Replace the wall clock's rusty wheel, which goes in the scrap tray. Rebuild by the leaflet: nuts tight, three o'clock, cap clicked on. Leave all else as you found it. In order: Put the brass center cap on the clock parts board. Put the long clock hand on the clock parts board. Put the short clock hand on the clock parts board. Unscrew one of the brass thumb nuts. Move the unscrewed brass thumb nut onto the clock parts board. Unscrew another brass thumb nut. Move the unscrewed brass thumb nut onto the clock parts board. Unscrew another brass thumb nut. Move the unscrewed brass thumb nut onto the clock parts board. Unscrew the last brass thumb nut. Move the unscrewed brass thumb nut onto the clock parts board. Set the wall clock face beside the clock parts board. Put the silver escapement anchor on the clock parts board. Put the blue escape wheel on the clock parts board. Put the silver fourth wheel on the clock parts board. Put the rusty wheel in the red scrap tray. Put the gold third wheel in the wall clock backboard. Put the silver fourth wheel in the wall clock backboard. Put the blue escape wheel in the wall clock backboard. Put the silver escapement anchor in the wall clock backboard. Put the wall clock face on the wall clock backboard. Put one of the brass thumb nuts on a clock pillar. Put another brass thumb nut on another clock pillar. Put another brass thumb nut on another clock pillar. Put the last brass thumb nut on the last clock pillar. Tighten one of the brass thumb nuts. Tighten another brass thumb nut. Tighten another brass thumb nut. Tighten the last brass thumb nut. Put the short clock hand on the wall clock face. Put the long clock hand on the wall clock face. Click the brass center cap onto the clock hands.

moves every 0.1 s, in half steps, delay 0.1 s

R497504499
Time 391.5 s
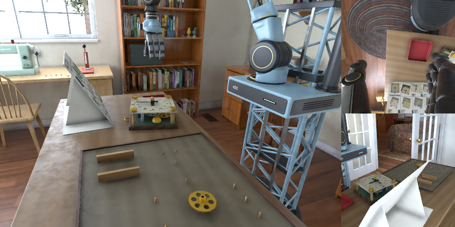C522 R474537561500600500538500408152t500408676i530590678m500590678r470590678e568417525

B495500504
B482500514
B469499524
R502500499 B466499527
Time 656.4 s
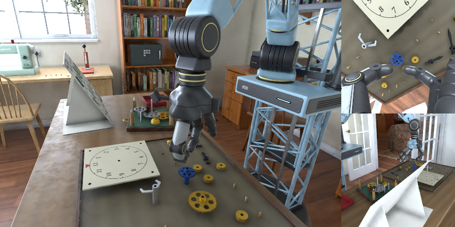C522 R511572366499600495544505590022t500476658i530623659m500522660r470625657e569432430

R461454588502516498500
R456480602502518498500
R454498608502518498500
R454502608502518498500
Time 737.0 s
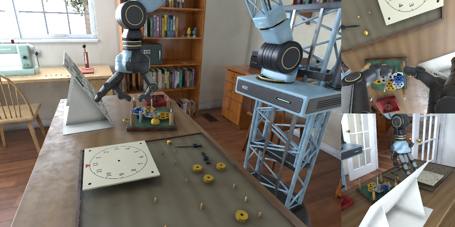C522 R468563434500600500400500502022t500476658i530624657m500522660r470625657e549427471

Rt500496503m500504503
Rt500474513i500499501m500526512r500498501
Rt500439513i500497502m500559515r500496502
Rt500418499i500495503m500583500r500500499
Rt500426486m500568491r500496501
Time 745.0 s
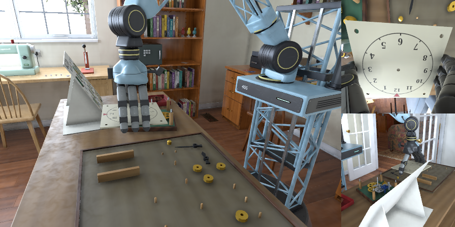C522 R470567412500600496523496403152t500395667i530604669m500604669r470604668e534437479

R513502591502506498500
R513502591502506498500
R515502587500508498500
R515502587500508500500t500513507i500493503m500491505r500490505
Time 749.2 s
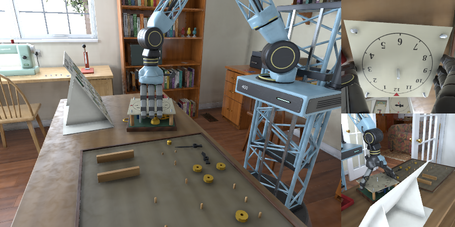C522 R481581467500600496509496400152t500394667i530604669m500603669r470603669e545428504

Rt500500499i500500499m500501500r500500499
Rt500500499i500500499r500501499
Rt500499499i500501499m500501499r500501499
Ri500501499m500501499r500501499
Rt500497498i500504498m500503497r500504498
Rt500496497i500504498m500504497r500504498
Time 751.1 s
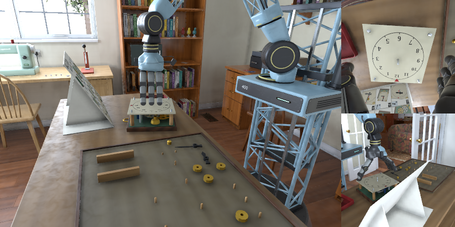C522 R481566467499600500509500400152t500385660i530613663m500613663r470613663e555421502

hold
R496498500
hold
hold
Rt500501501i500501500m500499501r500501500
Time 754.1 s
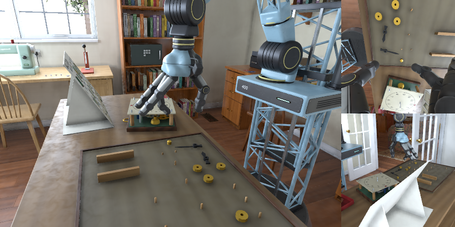C522 R510559403500600500404500473077t500441676i530625657m500541672r470625657e566418467

R544502396500562500500t500509498m500491493
R544504398498562500500t500510493m500497498e530500460
R542504396498562500500t500511488m500497499e530502458
R542504398498562500500t500512484e533504454
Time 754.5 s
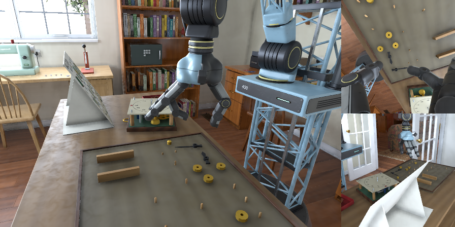C522 R519559382500600500401500517055t500452674i530625657m500531661r470625657e568421454

R544502394500562500500t500511488m500498500e537504450
R544504396500562500500t500509493m500499500e537506450
R542508396500562502500t500500504i500499501m500494498r500499501e537508448
R542520400498562502500t500494504i500500499m500499500r500500499
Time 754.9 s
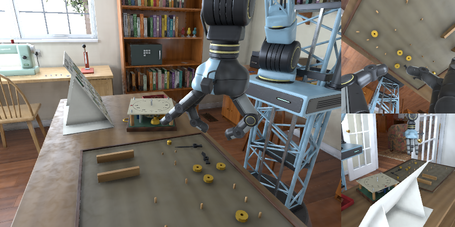C522 R529559359500600500421500562039t500467658i530625657m500529660r470625657e572426438

R539534404498558500500t500497499
R533558418498550500500t500503497i500501499m500502501r500501499
R526578431500540500500
R519592455500526500500
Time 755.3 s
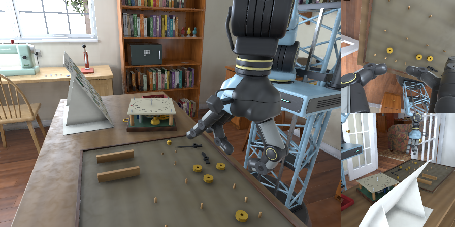C522 R536565343500600500448500585040t500464659i530621660m500528660r470621660e574432426

R509594474498516500500i500503497
R501578490t500503499i500503497r500503497
R498554498
R498528500
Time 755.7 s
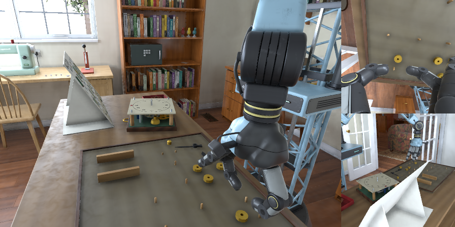C522 R539582336500600500460500592037t500467658i530622659m500528660r470623659e572441415

Rr500503497
hold
hold
hold
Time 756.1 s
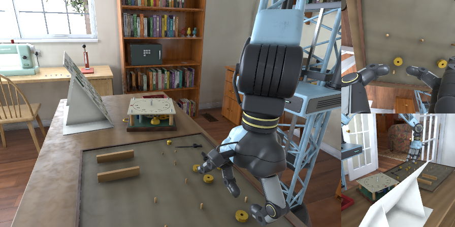C522 R539585336500600500460500592035t500469658i530622659m500528660r470622659e572443414

R498514500
R498526500
R498536500
R496534500
R498530502
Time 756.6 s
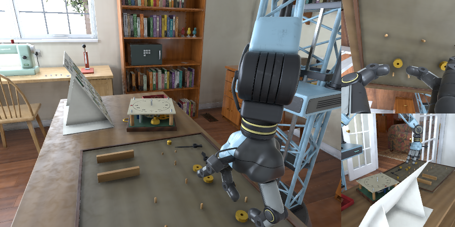C522 R539589336500600500460500592035t500469658i530622659m500528660r470622659e571444413

R498526500
R498518500
hold
hold
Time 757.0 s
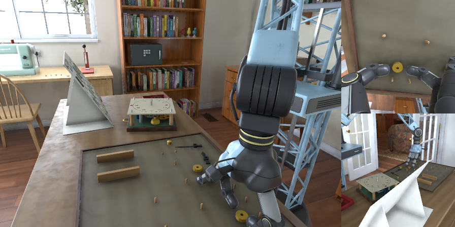C522 R539594337500600500460500592035t500469658i530622659m500528660r470622659e570447411

Rt500502500i500503497m500498500r500502498
Rt500505500m500495500
hold
Rt500504500i500503497m500495500r500503497
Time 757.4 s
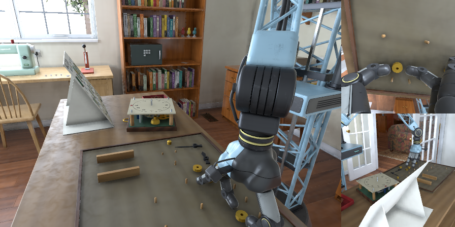C522 R539594337500600500460500592030t500471658i530622660m500525660r470621660e570447411

Rt500503500m500495500
Rt500503500m500495500
Rt500503500m500495500
Rt500504500m500495500
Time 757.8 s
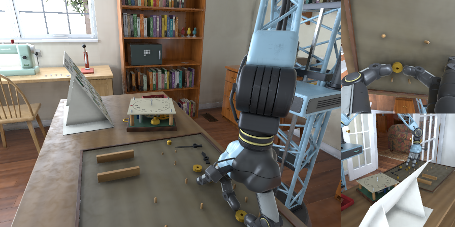C522 R539594337500600500460500592021t500475658i530621660m500520660r470621661e570447411

Rt500504500m500495500
Rt500500499m500498499
Rt500502498i500501499m500495497r500502498
Ri500499501r500499501
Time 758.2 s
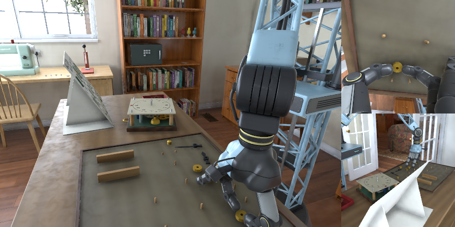C522 R539593337500600500460500592018t500476658i530621660m500518661r470621661e570446411

Rt500504498i500498502m500494497r500498502
Ri500498502r500498502
Ri500498502m500495498
Rr500498502
R498502498
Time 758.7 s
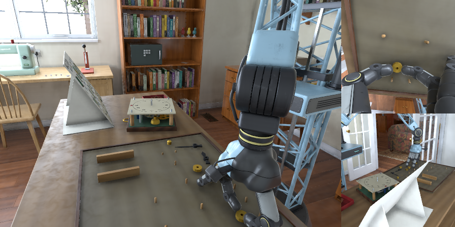C522 R539594337500600500460500592018t500476658i530617664m500517660r470617664e570446411

R498496498
R498486498
R498480500i500498501m500494497r500499501e517472523
R498480500t500505498i500497502m500493497r500497502e517472523
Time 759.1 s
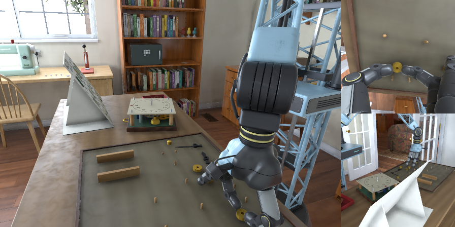C522 R539591337500600499460500592017t500476658i530617664m500517660r470616664e570446411

Ri500495504m500492497e517476517
R498498498i500492505m500491496r500496503
Rt500506497i500492505r500494504
Ri500495503m500490495r500493505
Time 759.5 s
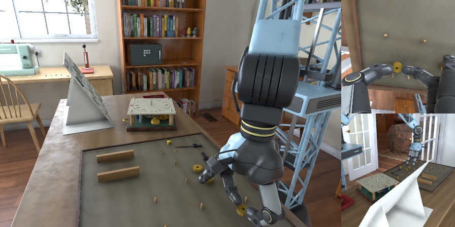C522 R539589337500600500460500592017t500476658i530610669m500517660r470613667e571444413

Ri500494504r500495503
R498494500i500493504r500496502
R498476500
R496450506i500498501r500496502
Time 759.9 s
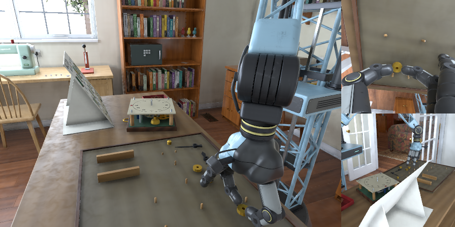C522 R539588337500600500460500592017t500476658i530602673m500517660r470605672e571444413

R493424516i500498501r500495503
R488414533
R483414555i500498501r500496502
R478432577
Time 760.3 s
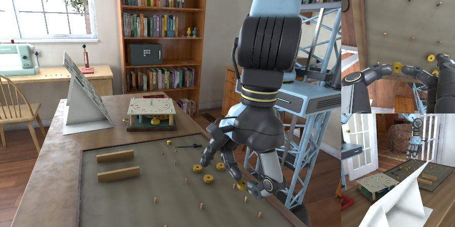C522 R538573341500600499460501592017t500476658i530600675m500517660r470601674e574436420

R473452593
R470476602502502500500i500498500r500498500e519444585
R470492606
R470500608i500498501r500497501
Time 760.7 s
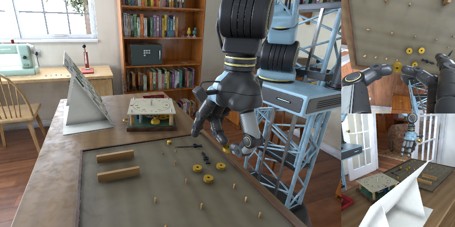C522 R533564360499600499461501592017t500476658i530597675m500517660r470597675e576426435

R470502608i500497501r500498501
R468502608
R468502608
R468502608
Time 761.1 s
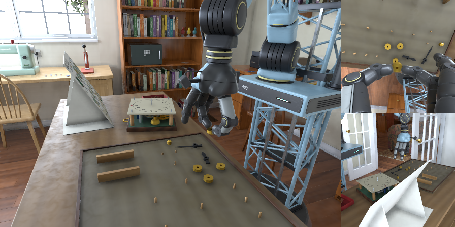C522 R527564382499600499460501592017t500476658i530594676m500517660r470595676e577420447

R470502608
R468502608
R470502608502502500500
R468502608
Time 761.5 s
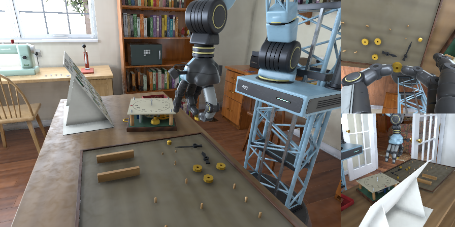C522 R521564404499600499460501592017t500476658i530594676m500517660r470595676e578416458

R470502608
R470502608
R470504608
R468502608
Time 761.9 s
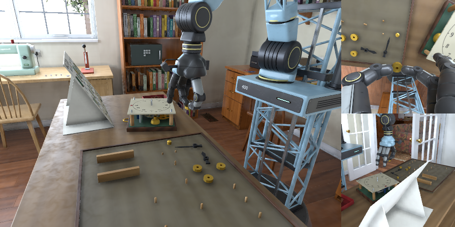C522 R515564427499600499461500592017t500476658i530594676m500517660r470595676e579413467

R468502608
R468502608
R470504608502502500500
R470502608
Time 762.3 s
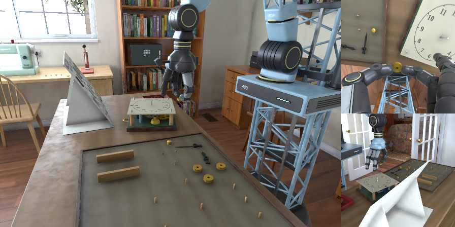C522 R509564449499600499461500592017t500476658i530594676m500517660r470595676e579412474

R470502608
R468502608
R468504608
R470506604
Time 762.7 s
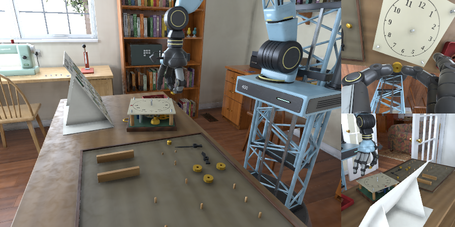C522 R503564470499600499462500592017t500476658i530594676m500517660r470595676e578412480

R472514599
R478524575
R486536541
R495534514
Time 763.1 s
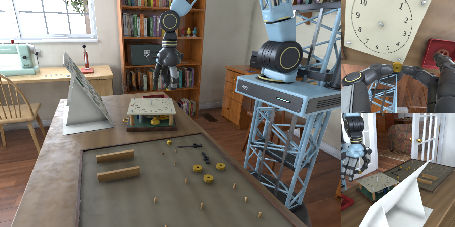C522 R498567488499600499462500593017t500476658i530594676m500517660r470595676e573413485

R498520500
hold
hold
R498514498500502498500
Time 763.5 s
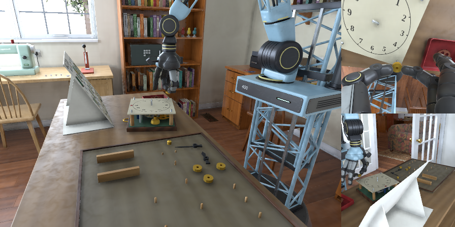C522 R498570489499600500462500593017t500476658i530594676m500517660r470595676e569414485

R498524500500502496500e503498512
R496526500
R496520500
R500518498
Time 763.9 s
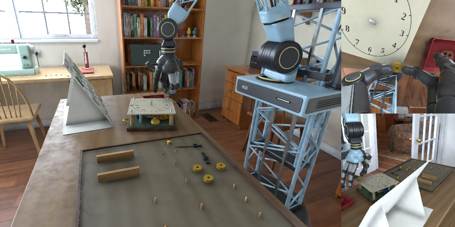C522 R498574489501600500463500593017t500476658i530594676m500517660r470595676e565416485

R500518498
R498514500
hold
hold
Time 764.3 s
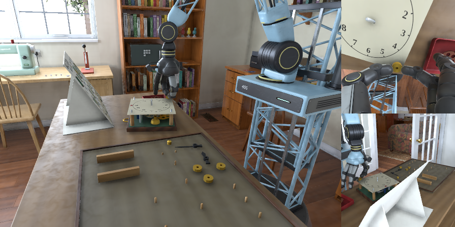C522 R498576489501600500463500593018t500476658i530594676m500517660r470595676e564417485

Rt500505498m500493497
Rt500502499m500498499
Rt500499500m500501500
hold
Rt500498500m500502500
hold
Rt500496500m500504500
Rt500494500i500510495m500508500r500510495
Rt500493500i500517491m500510500r500517491
Rt500496500i500522488r500520488
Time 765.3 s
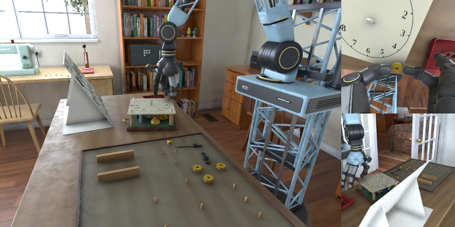C522 R498576489501600500463500593025t500472658i530595676m500521660r470597675e564417485

Rt500499500i500519487m500504500r500516489
Ri500514490r500513490
Ri500505495r500510492
Ri500507494
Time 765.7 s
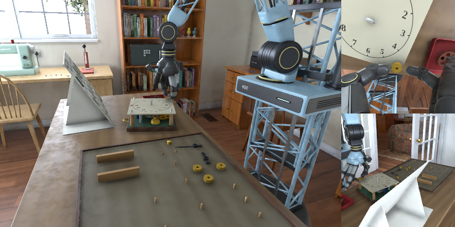C522 R498576489501600500463500593036t500469658i530618663m500528660r470618662e564417485

Ri500505496
Ri500504497
Ri500503497
hold
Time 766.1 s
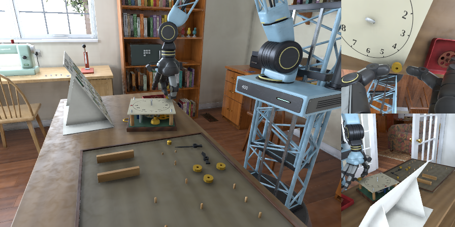C522 R498576489501600500463500593036t500469658i530623659m500528660r470624658e564417485

Ri500503497
hold
R498494500
R498476500
R501458484
